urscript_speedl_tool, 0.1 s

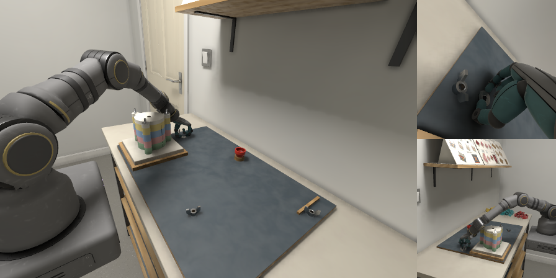R -97 399 806, 2 100 -5, 92 0 40, 9, tips 15 23 91, 15 54 92, 6 37 56. Base. Camera 409, 2 45 90, 100 -5 0

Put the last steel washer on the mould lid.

speedl(in_tool([-0.007, 0.002, -0.034, 0.00, 0.00, 0.00]), a=5)
rq_move(255)
set_thumb([0.000, 0.000, 0.000])
set_index([0.000, 0.000, 0.000])
set_middle([0.000, 0.000, 0.000])
set_base([0.000, 0.000, 0.00])
